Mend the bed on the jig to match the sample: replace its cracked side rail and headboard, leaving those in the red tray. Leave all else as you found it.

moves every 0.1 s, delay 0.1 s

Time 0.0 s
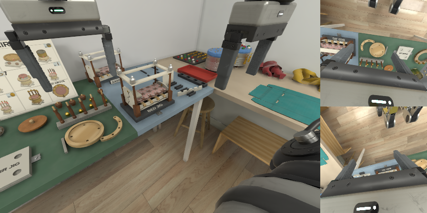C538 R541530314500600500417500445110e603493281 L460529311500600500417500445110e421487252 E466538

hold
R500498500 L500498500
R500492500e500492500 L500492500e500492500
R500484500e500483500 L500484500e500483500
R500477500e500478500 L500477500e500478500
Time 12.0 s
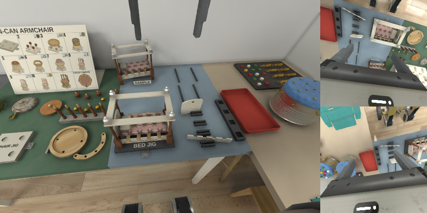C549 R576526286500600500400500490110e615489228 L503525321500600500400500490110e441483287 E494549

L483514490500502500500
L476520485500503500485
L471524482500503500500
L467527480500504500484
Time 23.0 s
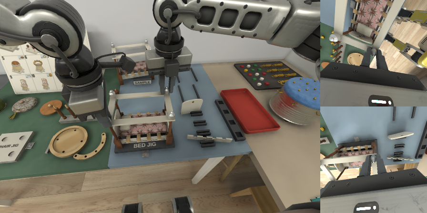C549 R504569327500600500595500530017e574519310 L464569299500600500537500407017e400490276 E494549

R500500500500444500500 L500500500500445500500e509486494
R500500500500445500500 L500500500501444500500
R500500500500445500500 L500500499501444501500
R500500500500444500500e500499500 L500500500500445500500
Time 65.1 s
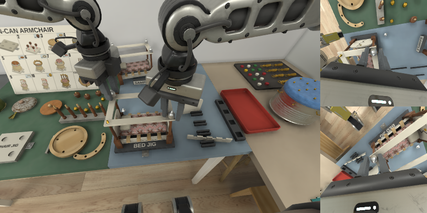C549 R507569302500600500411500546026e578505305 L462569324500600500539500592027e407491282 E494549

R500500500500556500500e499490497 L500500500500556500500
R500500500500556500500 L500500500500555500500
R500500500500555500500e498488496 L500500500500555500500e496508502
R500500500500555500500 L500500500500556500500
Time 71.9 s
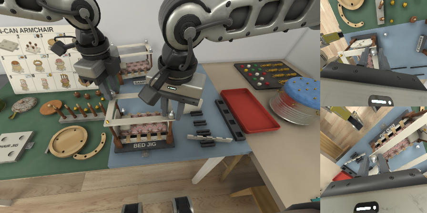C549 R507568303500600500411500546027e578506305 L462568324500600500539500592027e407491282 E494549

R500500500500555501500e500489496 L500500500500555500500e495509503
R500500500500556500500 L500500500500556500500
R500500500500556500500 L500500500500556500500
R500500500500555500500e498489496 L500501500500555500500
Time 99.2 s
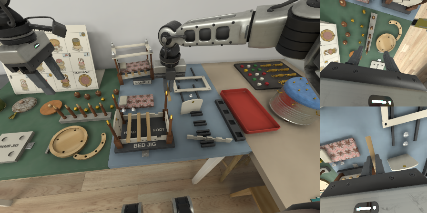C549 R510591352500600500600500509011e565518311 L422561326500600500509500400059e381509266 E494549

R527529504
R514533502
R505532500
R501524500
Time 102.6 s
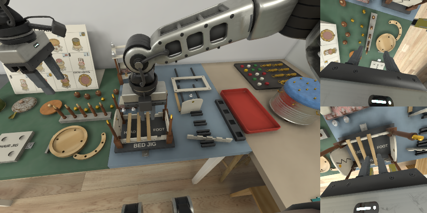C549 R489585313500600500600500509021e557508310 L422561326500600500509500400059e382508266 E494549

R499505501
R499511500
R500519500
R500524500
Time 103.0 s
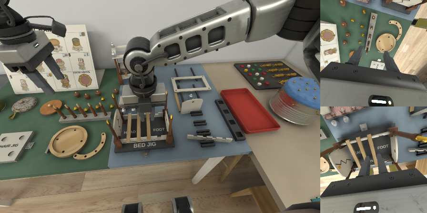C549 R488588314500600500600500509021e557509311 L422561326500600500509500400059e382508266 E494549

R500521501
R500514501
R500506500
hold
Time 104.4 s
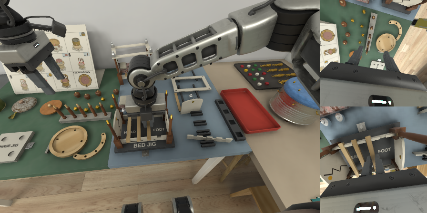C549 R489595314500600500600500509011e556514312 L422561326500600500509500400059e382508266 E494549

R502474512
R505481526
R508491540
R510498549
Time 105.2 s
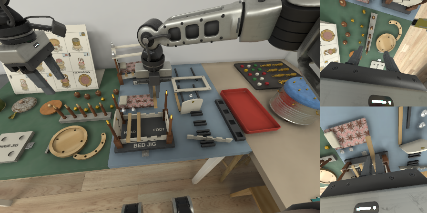C549 R496586344500600499600500509011e559516312 L422561326500600500509500400059e382508266 E494549

R537518518
R537526510
R530532506
R517535502e508514500
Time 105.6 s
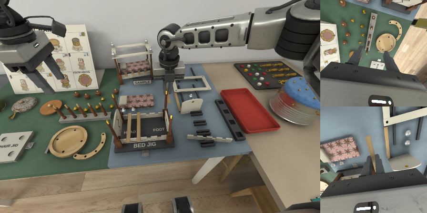C549 R509593351500600500600500509011e566519311 L422561326500600500509500400059e381508266 E494549

R507535500
R501526500
R500517500
R499507500
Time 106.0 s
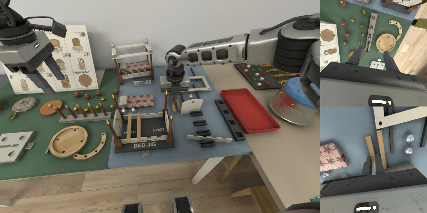C549 R513607351500600500600500509011e568526312 L422561326500600500509500400059e382508266 E494549

hold
hold
R500500500
R500500500500500500510
hold
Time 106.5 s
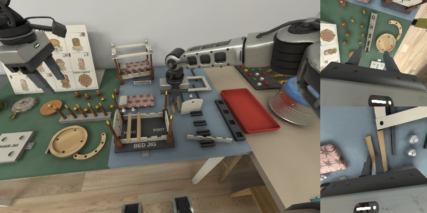C549 R513609351500600500600500509011e567527312 L422561326500600500509500400059e382508266 E494549

hold
hold
R500499500
R500494500
R500486500
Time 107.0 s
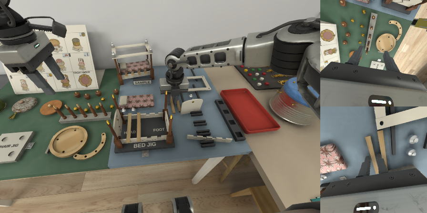C549 R513609351500600500600500509021e567527312 L422561326500600500509500400059e382508266 E494549

R498473500
R494463499
R482463497
R470468494
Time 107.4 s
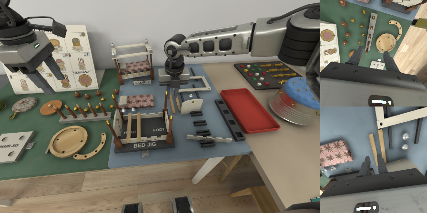C549 R511596351500600500600500509021e568522311 L422561326500600500509500400059e382508266 E494549

R462475489
R460481481
R466489469
R473496458e489488498
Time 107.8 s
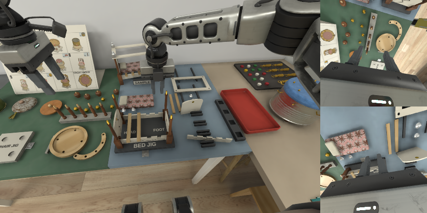C549 R495586344500600500600500509021e559516312 L422561326500600500509500400059e382508266 E494549

R478499452
R480500451
R481500454
R483500460
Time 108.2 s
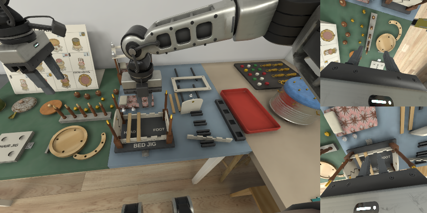C549 R485585324500600500600500509021e554511311 L422561326500600500509500400059e382508266 E494549

R488500471
R493500482
R496500492
hold
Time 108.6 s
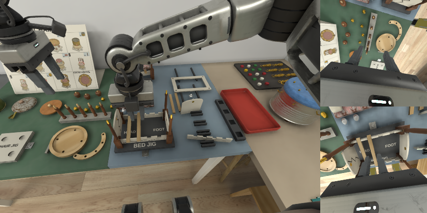C549 R480585313500600500600500509021e549509311 L422561326500600500509500400059e382508266 E494549

hold
hold
R501505500
R500511500
R500519500
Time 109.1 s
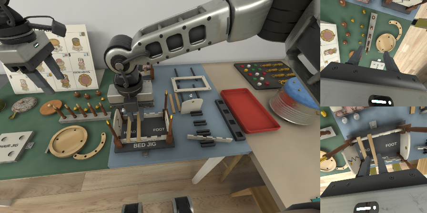C549 R480586313500600500600500509021e549510311 L422561326500600500509500400059e382508266 E494549

R500524500
R500521500
R499514500
R499506500
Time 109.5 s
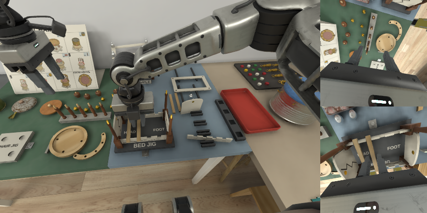C549 R480595313500600500600500509021e548514312 L422561326500600500509500400059e382508266 E494549

hold
hold
R501500501500500500479
hold
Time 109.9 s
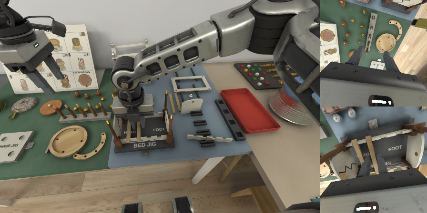C549 R480596313500600500600500509021e547515312 L422561326500600500509500400059e382508266 E494549

R500500500
hold
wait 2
R500494500
R500487501
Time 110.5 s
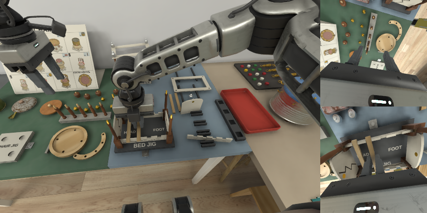C549 R480596313500600500600500509011e547515312 L422561326500600500509500400059e382508266 E494549

R502478504
R504473509
R509480521
R514490534
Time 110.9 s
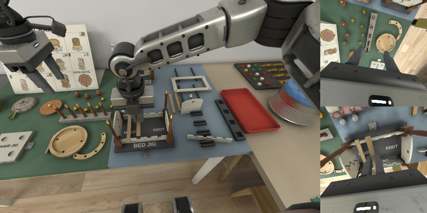C549 R481588315500600500600500509011e550511311 L422561326500600500509500400059e382508266 E494549

R518497543
R520500547
R521501549
R522502547
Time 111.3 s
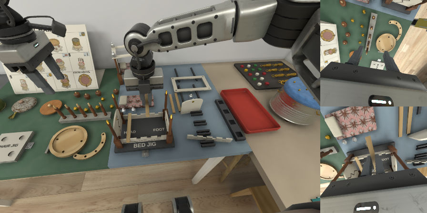C549 R488585332500600499600500509011e555513312 L422561326500600500509500400059e382508266 E494549

R525508538
R528516527
R527528516e513512501
R524538508
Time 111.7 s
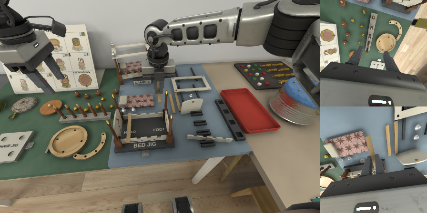C549 R500589349500600499600500509011e560518312 L422561326500600500509500400059e382508266 E494549

R514539503
R504534500
R500524500
R500515500
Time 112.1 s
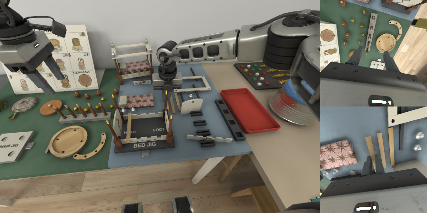C549 R506605351500600500600500509011e562525312 L422561326500600500509500400059e382508266 E494549

R500507500
hold
hold
R500500500500500500510
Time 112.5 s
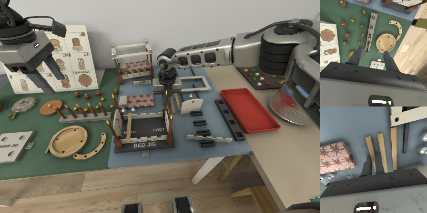C549 R506609351500600500600500509011e562528313 L422561326500600500509500400059e382508266 E494549

hold
hold
hold
R500499500
R499494500
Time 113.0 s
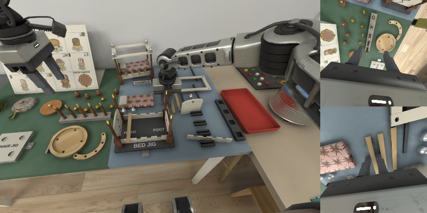C549 R506609351500600500600500509021e562528313 L422561326500600500509500400059e382508266 E494549

R499486500
R499473500
R496462499
R485459496
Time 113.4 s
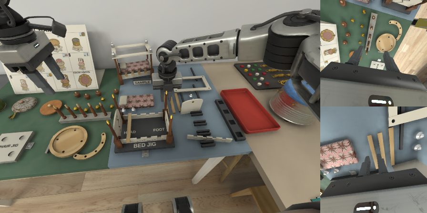C549 R506601351500600500600500509021e562524312 L422561326500600500509500400059e382508266 E494549

R474463492
R468474482
R468484472
R469493462
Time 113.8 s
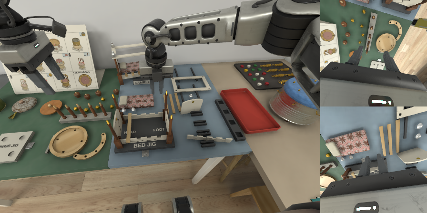C549 R494587345500600500600500509021e558517312 L422561326500600500509500400059e382508266 E494549

R470498457e484489498
R471500455
R472500456
R474500459
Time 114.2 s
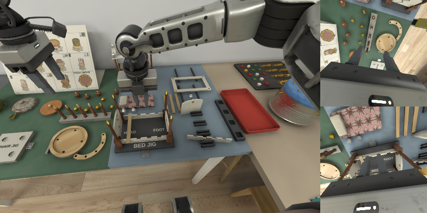C549 R480586324500600500600500509021e548512311 L422561326500600500509500400059e382508266 E494549

R477500464
R484500474
R490500484
R495500493
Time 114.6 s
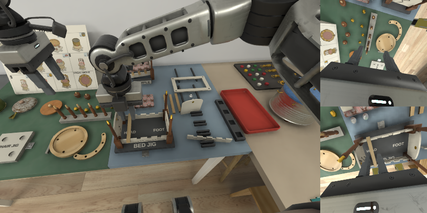C549 R472586313500600500600500509021e542511310 L422561326500600500509500400059e382508266 E494549

hold
hold
hold
R500505500
R500511500
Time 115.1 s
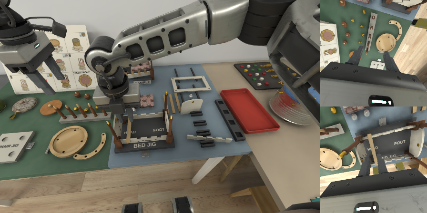C549 R471586312500600500600500509021e541511310 L422561326500600500509500400059e382508266 E494549

R500519500
R500524501
R500521501
R500514500
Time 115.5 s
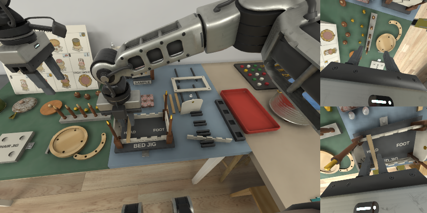C549 R471593312500600500600500509021e540515311 L422561326500600500509500400059e382508266 E494549

hold
R500502500
R500500500
R500500500500500500479
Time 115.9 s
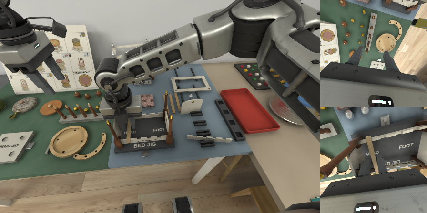C549 R471597312500600500600500509021e539517311 L422561326500600500509500400059e382508266 E494549

hold
hold
hold
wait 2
R500493500
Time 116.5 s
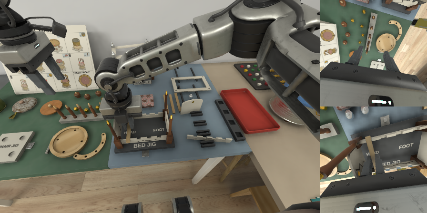C549 R471597312500600500600500509011e539517311 L422561326500600500509500400059e382508266 E494549

R501485500
R503477504
R506474510
R514481522
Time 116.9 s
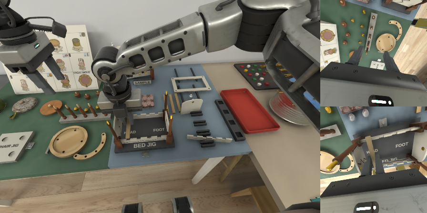C549 R472589313500600500600500509011e541514311 L422561326500600500509500400059e382508266 E494549

R522491534
R527498542
R529500545
R530500546
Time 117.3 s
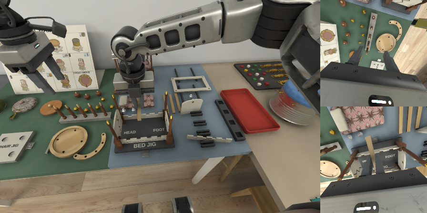C549 R482586328500600500600500509011e549513311 L422561326500600500509500400059e382508266 E494549

R530501545
R526505539
R522512530
R516527519
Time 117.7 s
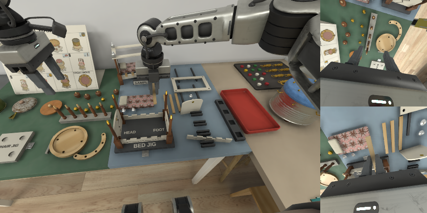C549 R495587346500600500600500509011e556516312 L422561326500600500509500400059e382508266 E494549

R511540510
R506543503
R502537500
R500526499
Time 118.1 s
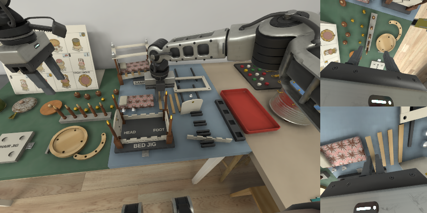C549 R499603350500600500600500509011e557525313 L422561326500600500509500400059e382508266 E494549

R500516500
R500507500
hold
hold
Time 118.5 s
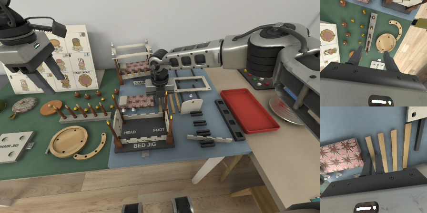C549 R499610350500600500600500509011e556529313 L422561326500600500509500400059e382508266 E494549

R500500500500500500510
hold
hold
hold
R500496500
